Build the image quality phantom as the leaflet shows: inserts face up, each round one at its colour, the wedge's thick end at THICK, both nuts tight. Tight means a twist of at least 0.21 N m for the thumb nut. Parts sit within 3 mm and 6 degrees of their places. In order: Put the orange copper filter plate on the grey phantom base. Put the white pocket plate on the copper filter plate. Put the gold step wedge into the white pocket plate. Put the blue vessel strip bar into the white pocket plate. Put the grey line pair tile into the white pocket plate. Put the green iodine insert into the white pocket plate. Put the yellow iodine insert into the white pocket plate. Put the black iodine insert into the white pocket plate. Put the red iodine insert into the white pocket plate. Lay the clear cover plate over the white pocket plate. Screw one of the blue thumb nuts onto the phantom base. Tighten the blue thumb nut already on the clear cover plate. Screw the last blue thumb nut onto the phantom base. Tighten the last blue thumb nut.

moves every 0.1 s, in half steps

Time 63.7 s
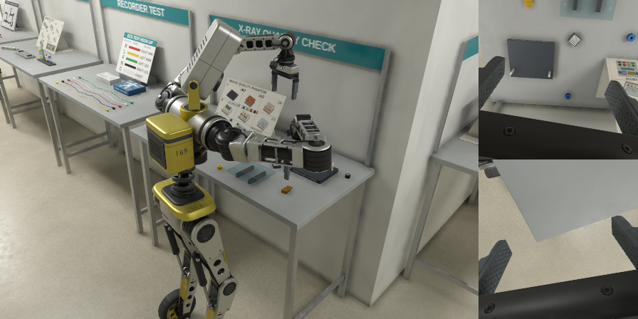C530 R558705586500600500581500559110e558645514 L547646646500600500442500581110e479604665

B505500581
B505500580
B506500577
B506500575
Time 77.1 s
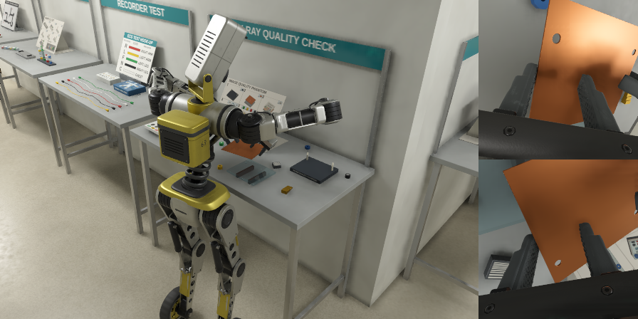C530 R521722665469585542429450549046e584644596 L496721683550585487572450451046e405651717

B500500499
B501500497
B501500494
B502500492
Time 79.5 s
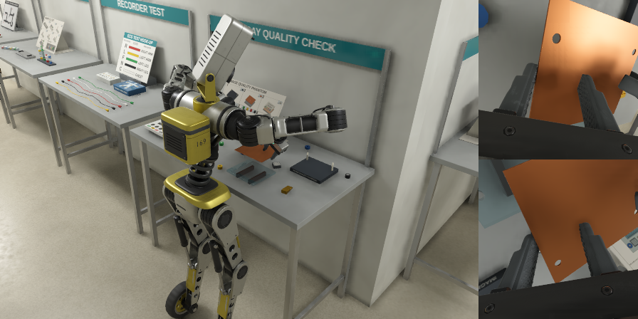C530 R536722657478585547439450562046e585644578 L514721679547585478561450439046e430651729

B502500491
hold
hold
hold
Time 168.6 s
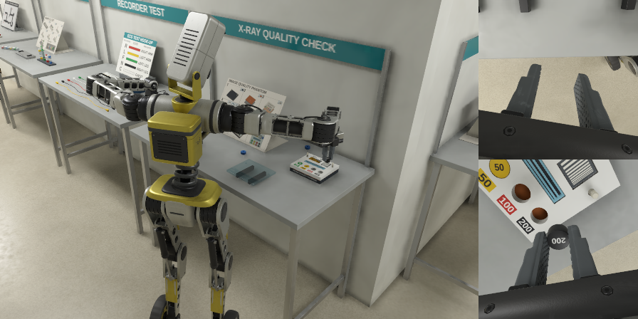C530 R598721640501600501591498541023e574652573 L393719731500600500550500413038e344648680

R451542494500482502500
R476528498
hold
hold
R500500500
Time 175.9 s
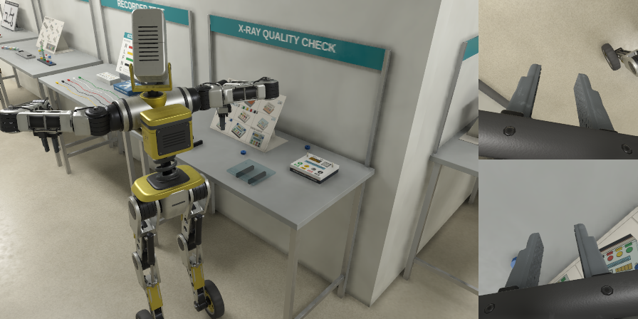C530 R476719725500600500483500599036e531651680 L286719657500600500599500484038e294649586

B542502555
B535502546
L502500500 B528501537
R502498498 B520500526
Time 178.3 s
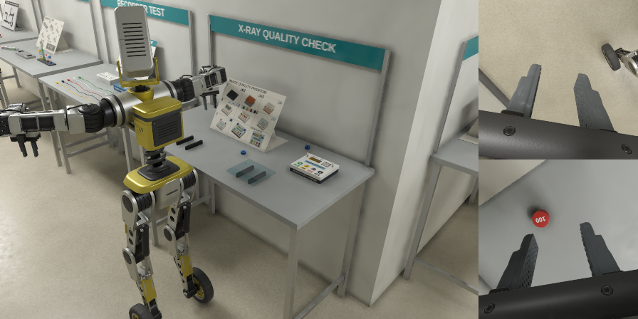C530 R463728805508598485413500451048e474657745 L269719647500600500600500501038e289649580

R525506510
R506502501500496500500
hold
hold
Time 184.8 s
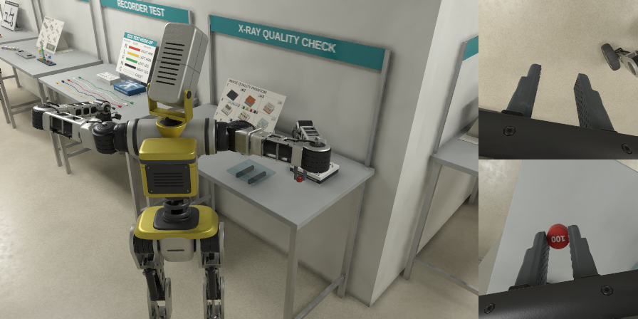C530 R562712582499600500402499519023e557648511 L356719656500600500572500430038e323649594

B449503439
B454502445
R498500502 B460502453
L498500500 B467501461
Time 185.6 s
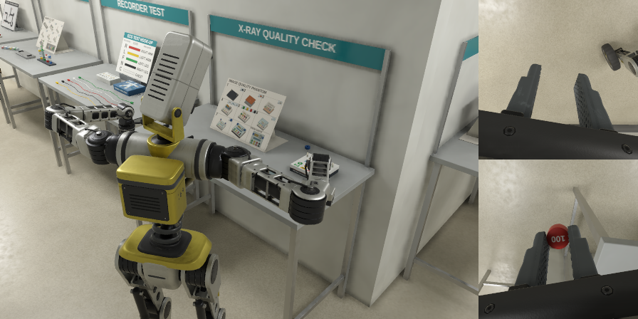C530 R563713523499600500409499542023e542648455 L381719645500600500553500415038e334649592

B509500489
R500500502 B521499476
L504502504 B533499462
R502502500 B542498449
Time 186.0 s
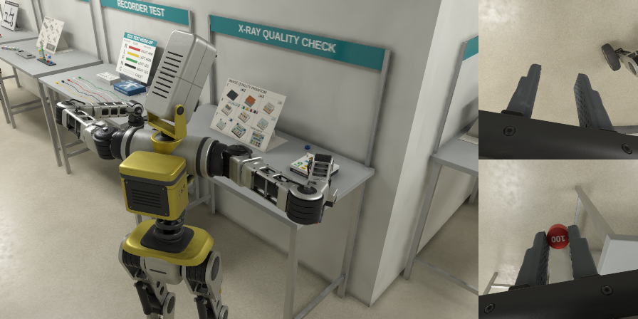C530 R566712523500600500412499548023e540648457 L393719656500600500547500412038e342649607

B550497440
B555497433
L502500502 B558496429
R500500500 B559496429
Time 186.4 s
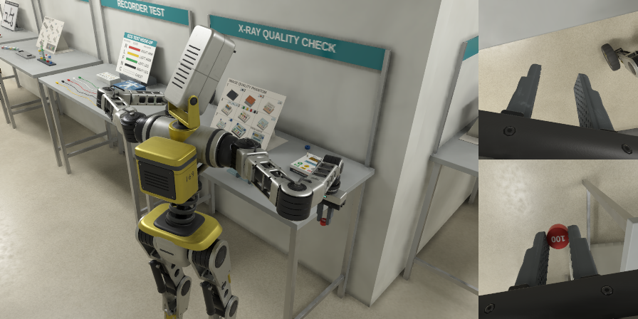C530 R573712520500600500424500565023e534648460 L430719686500600500528500404038e371649648

B557496431
B553497436
L500498498 B546497444
B537498455
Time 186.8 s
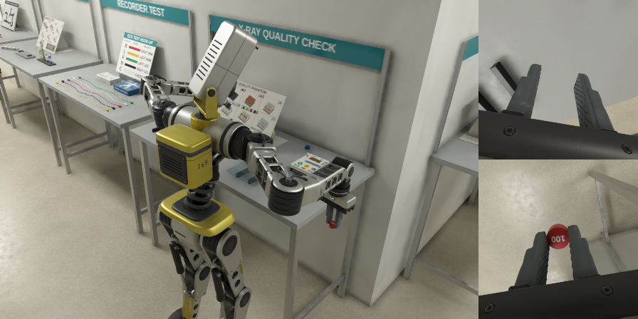C530 R579713517499600500437499577023e529648465 L468719705500600500511500401038e407649681

L498498498 B526499468
B515500482
R498498500
R500500502 L496498498
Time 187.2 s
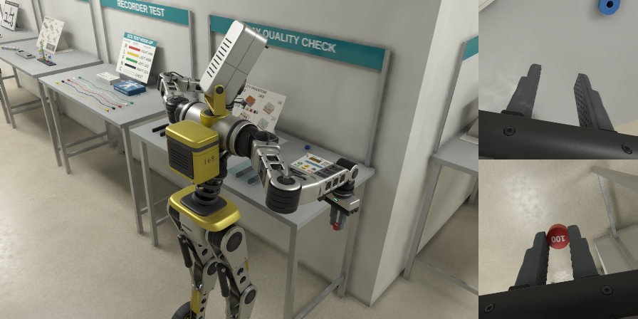C530 R581712515499600500443499582023e528648467 L487719712500600500502500400038e420649691

R500500500
hold
hold
hold
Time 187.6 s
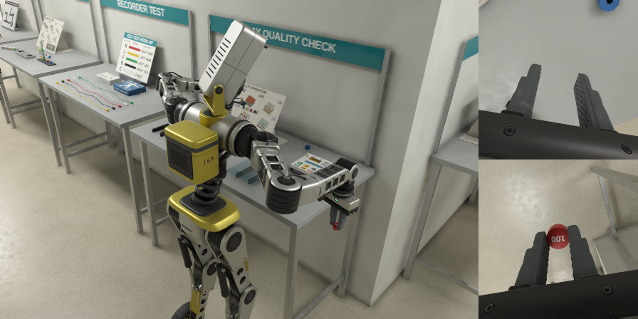C530 R581713515499600500443499582023e528648467 L486719711500600500502500400038e419649690

hold
R501502536500484498500
R503504578498466498500
R503504608498452498500
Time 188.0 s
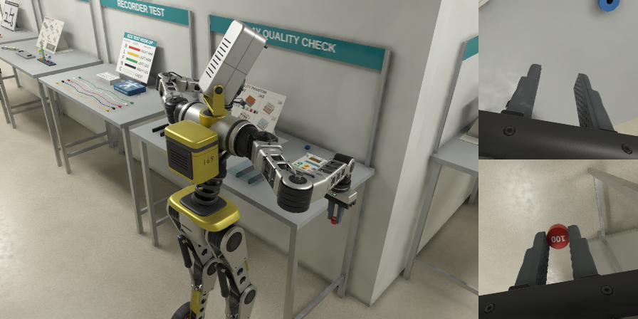C530 R581713526500600499430501571023e536648468 L486719712500600500502500400038e419649690

R505504624498444496500
R503504630498442496500
R503506632498442496500
R503506632496442496500
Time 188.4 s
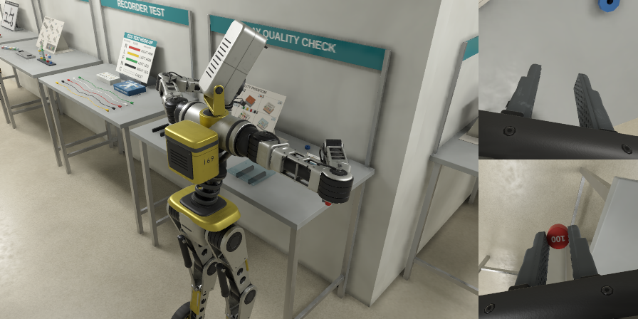C530 R582714555504600497406505533023e566651482 L486719712500600500502500400038e419649690

R503506632496442496500
R503504632496442498500e598518632
R503506632496442498500
R503508632496442496500
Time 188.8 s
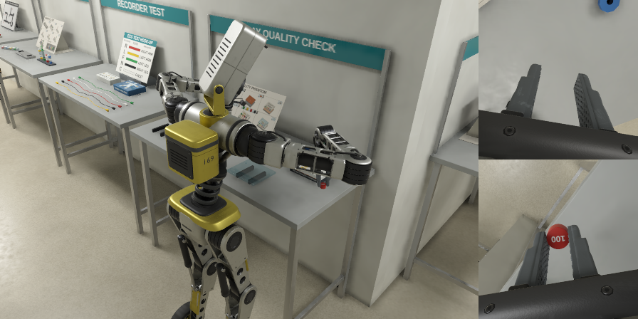C530 R583716584507600495401507489023e588655512 L486719712500600500502500400038e419649690

R503510632494442497500
R503510632494442499500
R503512630494442499500
R505514630494440499500e495500631
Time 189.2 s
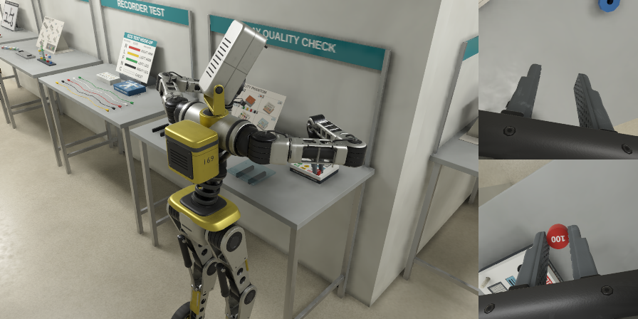C530 R583718613511599493416506447023e594658543 L486719712500600500502500400038e419649690

R505518630492440499500
R505522630492442499500
R505526626492444499500
R503526604494452499500
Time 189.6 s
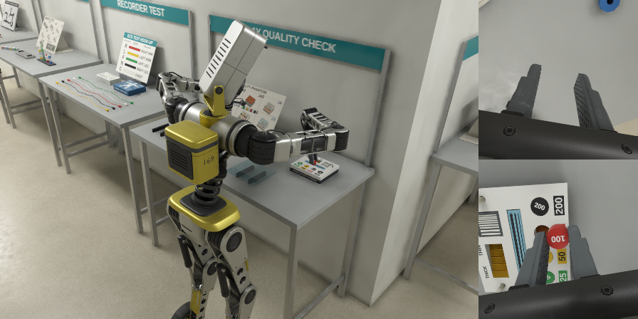C530 R584723641514599491446500416023e587659572 L486719712500600500502500400038e419649690

R502524574496464498500
R503514538500482500500
R503504512500494500500
hold
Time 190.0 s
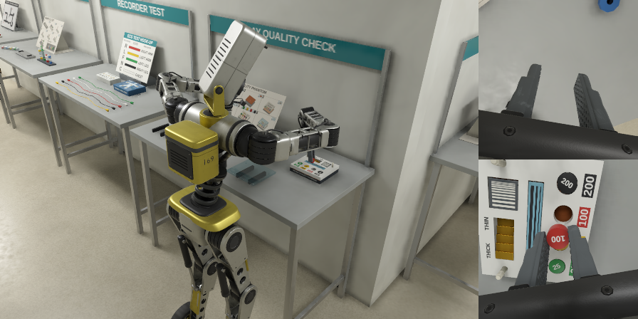C530 R584725649516598492457499410023e581661582 L486719712500600500502500400038e419649690

hold
hold
hold
R507508489497500494500
R511516483495500488500
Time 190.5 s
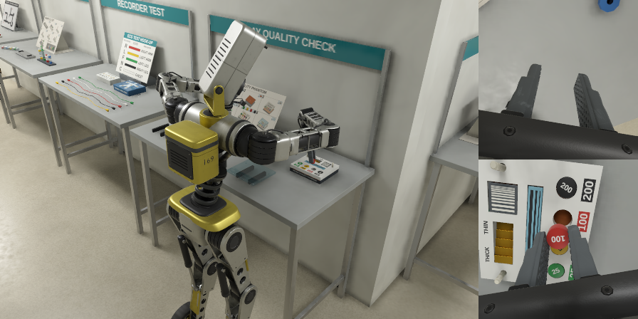C530 R585727647519598490457500410023e581661582 L486719712500600500502500400038e419649690

R511522485495500486500
R507522489495500488500
R501520494495500492500
R500516498
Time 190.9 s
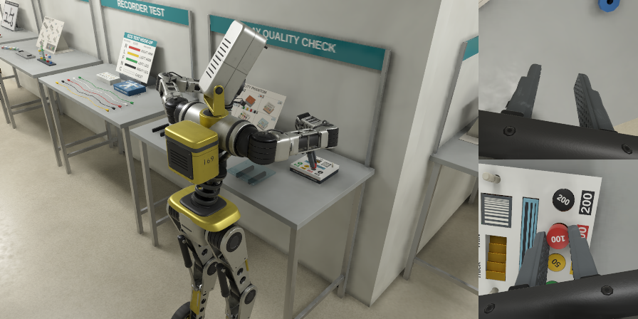C530 R587731645526596487457500410023e581662582 L486719712500600500502500400038e419649690

R500512500
R500508500
R500506500
hold
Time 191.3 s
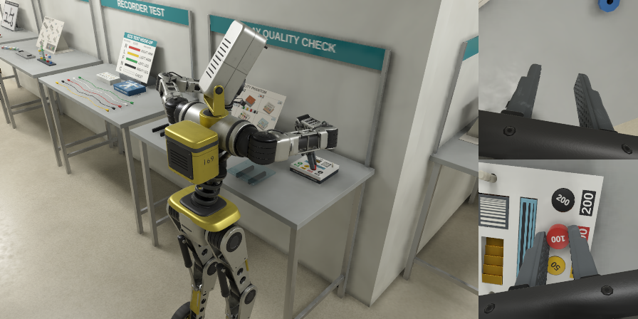C530 R587733645526596487457500410023e580663583 L486719712500600500502500400038e419649690

R498502502
R496500502500500502500
R496500500503500508500
R500502500507502513500
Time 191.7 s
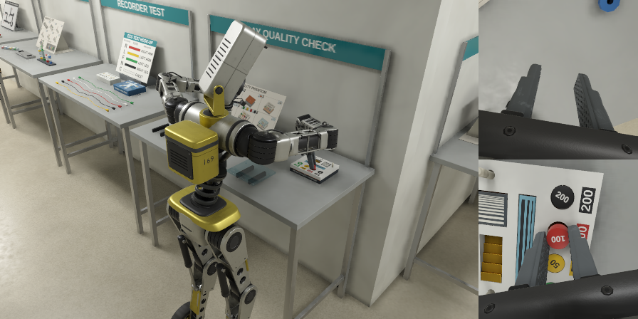C530 R586733646522597488457499410023e580664582 L486719712500600500502500400038e419649690

R502504500507502513500
R502506500505500512500
R502508500
R502508500
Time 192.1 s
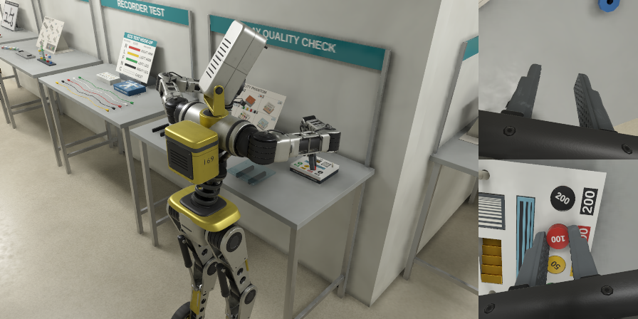C530 R586734646515598492456499410023e582665580 L486719712500600500502500400038e419649690

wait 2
R500500500
hold
R500500500502500500522 L500500500500500500507
hold
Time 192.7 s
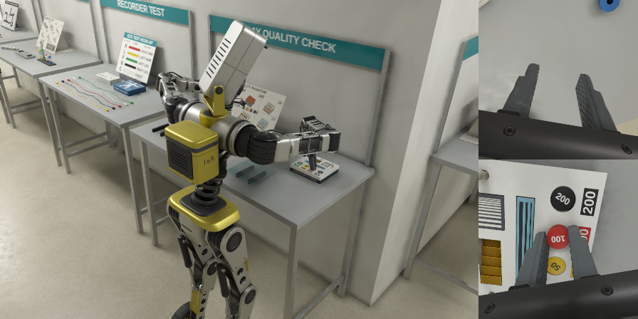C530 R587735646516598492456500410024e582665580 L486719712500600500502500400045e419649690

R500500500500500500500
R500500500
R500498500 L501500494500498498500
R500488498 L509502467495486492500
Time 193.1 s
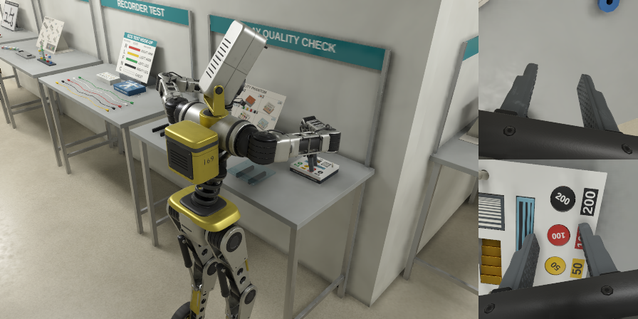C530 R587734646516598492456500410045e582665580 L487719711501600500503500400045e419649690

R496476498500498500500 L519504436491472485500
R477464494502492504500 L528504409484462477500
R453458488507482507500 L533504391480456474500
R426464482513462513500 L534504385476452474500
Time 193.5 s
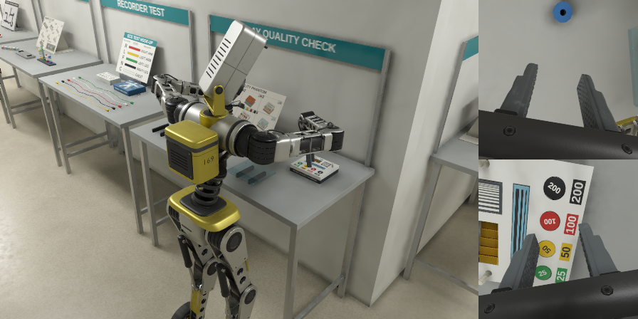C530 R581727644513599496463501407045e585662576 L492720692517598491529487405045e413651688

R408476478521444516500 L534506385474452476500
R398488477525438516500 L534514387470454476500e486508495
R396496477527436514500 L531522391468456479500
R396500477531436509500 L525524412470464482500
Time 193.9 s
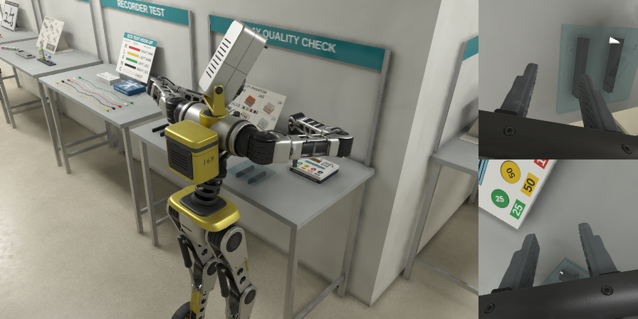C530 R560724639500599517507517402045e590662564 L500723667539590481555461426045e409654687

R396502477535438507500 L519526436477474488500
R396508477536438503500 L509516467487486493500
R400512476536442499500 L503506490
R416510481532454499500
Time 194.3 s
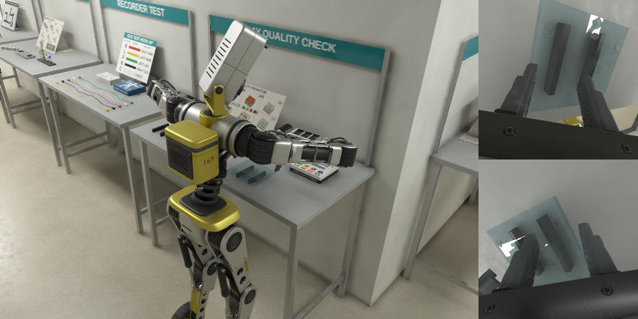C530 R537725634485590540549542423045e591668556 L502726659547585477561450438045e410656687

R439510485524466498500
R467506493512482499500 L500500502
R490502499504494500500
hold
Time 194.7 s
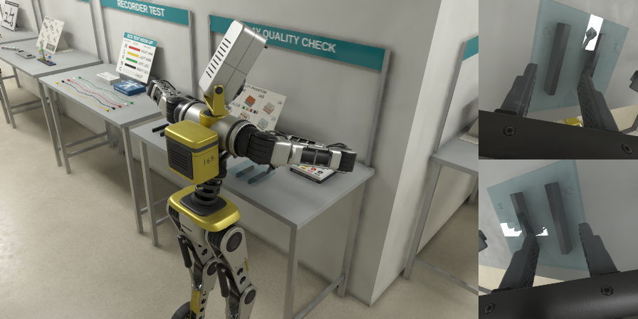C530 R528726632478585547561550438045e590672555 L502726659547585477560450438045e410656687

hold
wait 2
R502502500
R502502502
hold
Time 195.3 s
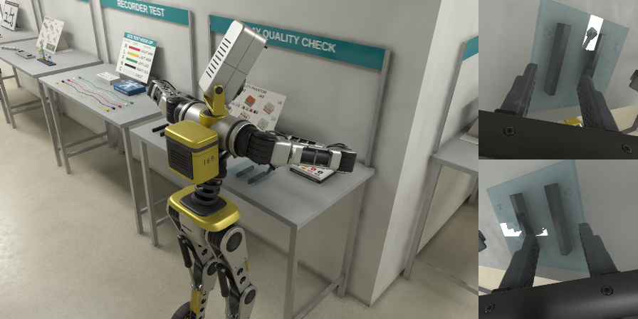C530 R529726632478586547560550438045e590672555 L502726659547585477560450438045e410656687

hold
hold
R500524502 L502524500
R498548502 L502548500
R496550502 L504550500
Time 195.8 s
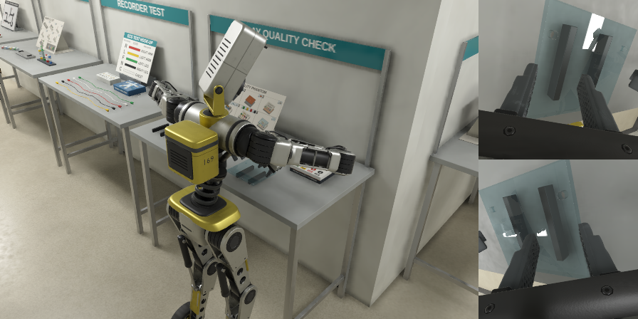C530 R528732632478586547560550438045e589675555 L503731659547585477560450438045e412658688

R496540502 L504538498
R494526504 L504526496
R495516506 L505514494
R493506507 L507506491
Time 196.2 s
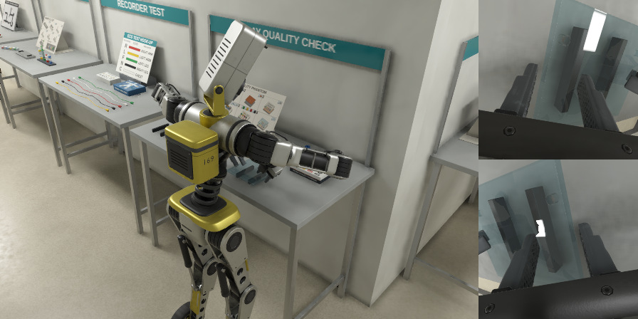C530 R527738633478586547560550438045e588679556 L503737658547585477560450438045e415661689

R491502509 L509502491
R495500506 L507500493
R496498504
R496498504 L504498496
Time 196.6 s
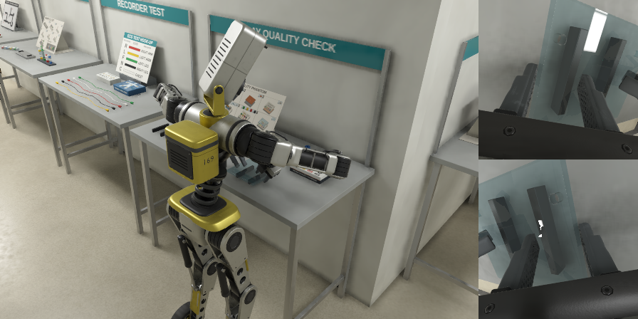C530 R526738634479586547561549437045e587679557 L505738657547585477561450438046e416661689

hold
hold
R496494504 L504494496
R496488504 L504490496
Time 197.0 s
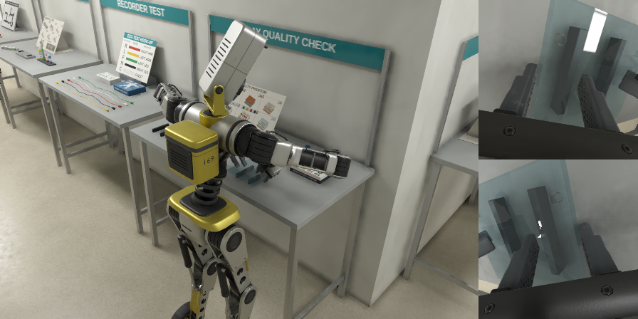C530 R526738635479586546561549437045e587679558 L505738657546586477561451438046e417661689

R496476502e504484506 L502478496e498486500
R496464502 L504464496
R504456506 L512456497
R517450509 L522452500
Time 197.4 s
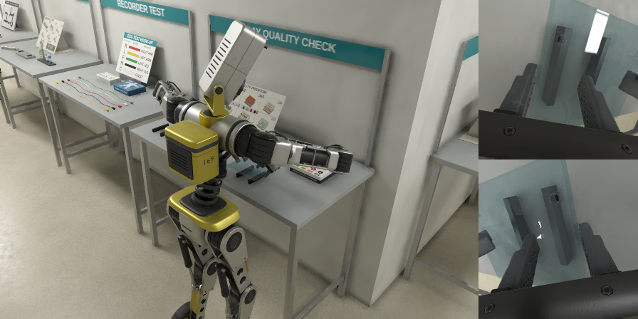C530 R528731635479586546561549437045e589675558 L506730657546586478561451438046e416658689

R535444511 L542446502
R555442511 L562442503
R573448514 L579448505
R584458515 L591458506
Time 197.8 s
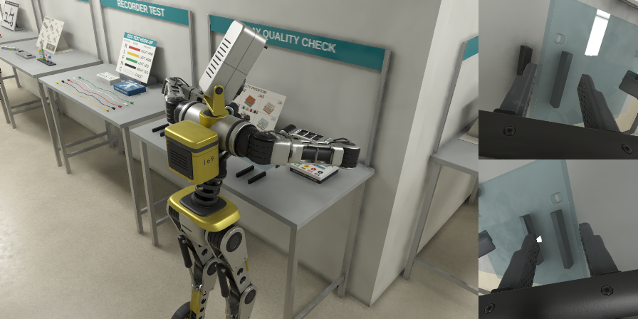C530 R541720637479586546561549437045e592666553 L520720659546586478561451438046e425655692

R592468516 L597470508500500498500e592484514
R594478516 L601478507
R596484516 L603486507
R596490516 L603490509
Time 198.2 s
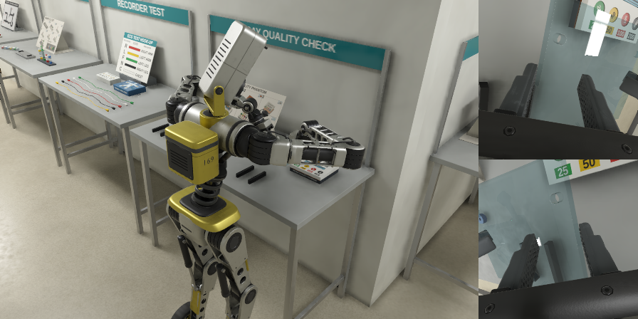C530 R563716640479586546561549437045e593662545 L541716662546586478561451438046e446653694

R596498518 L601496507
R596504518 L601502507
R596508516 L601510507498498496500
R594512516502498500500e497506516 L599514508
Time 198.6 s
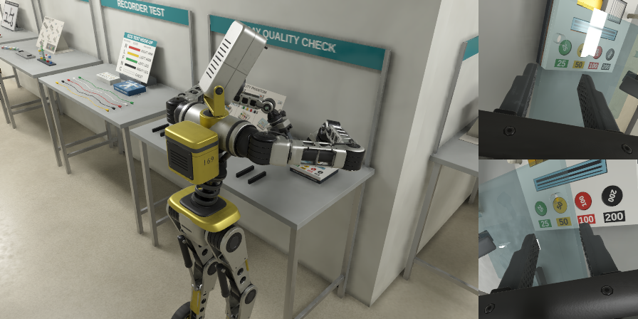C530 R584718642479586546561549437045e593663545 L563718665547586478562450439046e465656690

R584518515e498504522 L591518506
R573520514 L581520505
R555520511 L562520503
R539516509 L544514500500500498500
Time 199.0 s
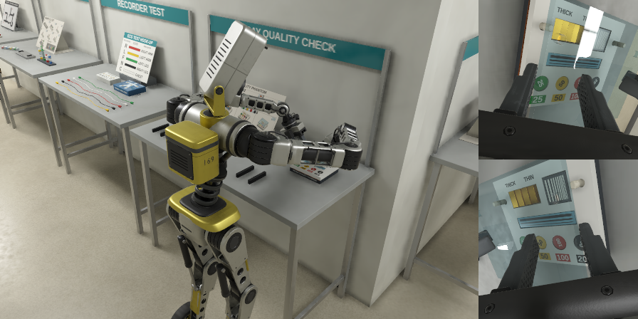C530 R600723644478586546561549438045e593665550 L578723667547586478562450439046e480662682

R517506507 L524508498
R503500506
L504496496
hold
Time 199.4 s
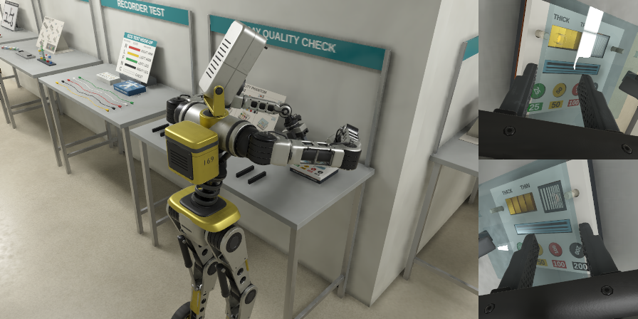C530 R601724645479586546561549438045e592666551 L579724667547586478562451439046e483663680

R496498504502500502500 L504498496
R494504503 L502504496
R490510503 L500512496
R492510505 L500512496
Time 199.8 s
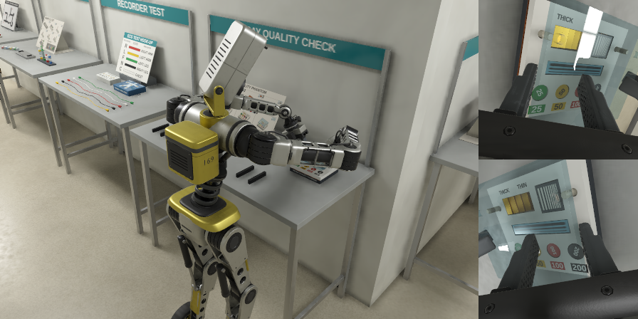C530 R601726645478586546561549437045e592667551 L579726667547586478562451439046e483664680

R494508504 L502508496500502498500
R494508504 L502508496
R496508504 L504508496
R496510504 L504510496
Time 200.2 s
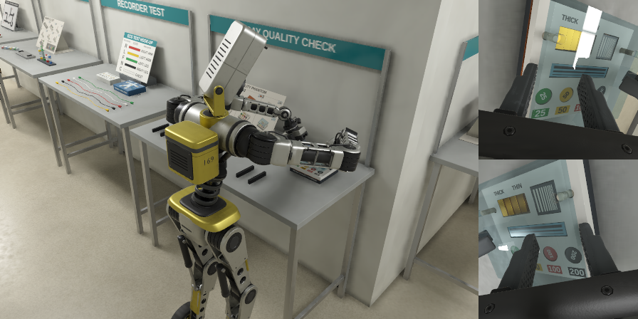C530 R601729645478586546561549437045e592668551 L579728667547586478561451438046e483665680

R494510504 L502512496
R494506504
hold
hold
hold
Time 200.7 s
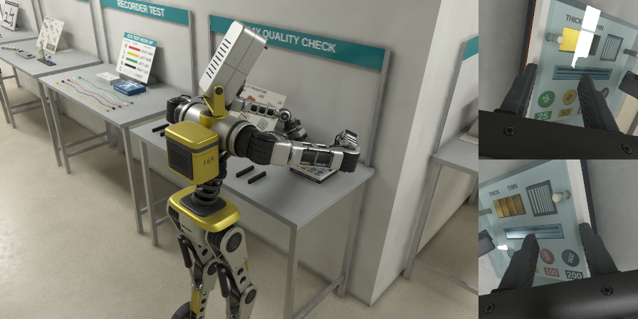C530 R601730645478586546561549438045e592669552 L579730667547586478561451438046e483666679

R496502504 L504504496
R496508504 L502510496
R500508500 L498508500
R504502496 L494504503
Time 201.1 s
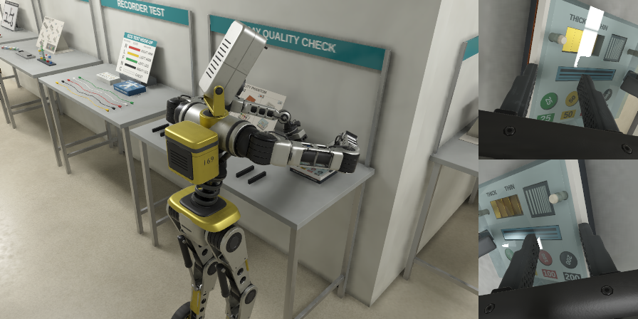C530 R601732645478586547561549438045e591670552 L579732667547585478561450438045e483667679

R505504494 L495502506
R505504494 L495500506
R505502494 L495500506
R507500493 L495502506
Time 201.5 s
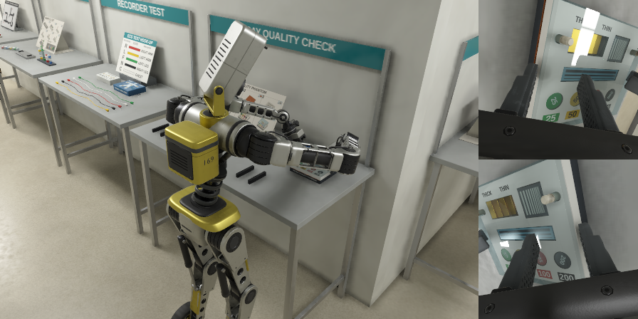C530 R602732643478586547561550438045e591670551 L577732669547585478561450438045e482667680

hold
hold
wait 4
R498498500
hold
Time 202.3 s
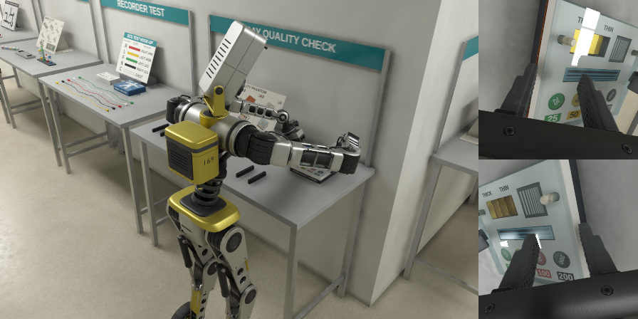C530 R602732643478585547561550438045e592670550 L577732669547585478561450438045e481667680

R500500500
hold
R500498500 L498496500500500500505
R504486496 L494484504
R509470491 L493470509
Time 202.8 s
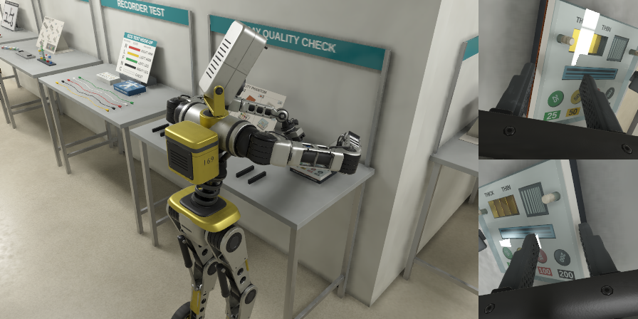C530 R603730642478585547561550438045e592669550 L576730670547585478561450438050e480667681

R511452489 L489454511
R509442489 L483444513498498502500
R507442493 L464450521497492506500
R502448498 L438464527495484512500
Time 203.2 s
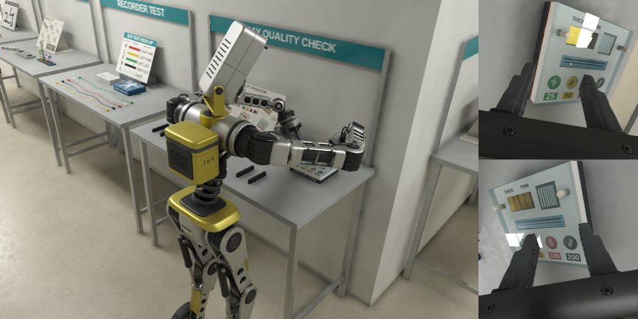C530 R605718640478585547561550438045e593664547 L570719673546586479565451442050e475660685

R500454500 L409484540490464523500e436460532
R500460500 L388500550487446533500e430458530
R500478500 L378510555487438537500
L376516555489434539500
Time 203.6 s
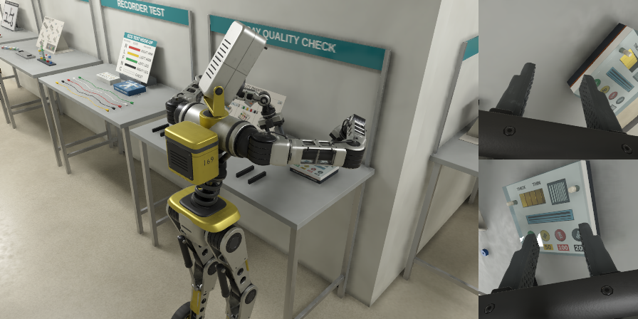C530 R605711640478585547561550438045e593661546 L545719684531594486592467479050e460652691

L376520555493432537500
L376526555497432534500
L378532555501432534500
L384534552503434532500
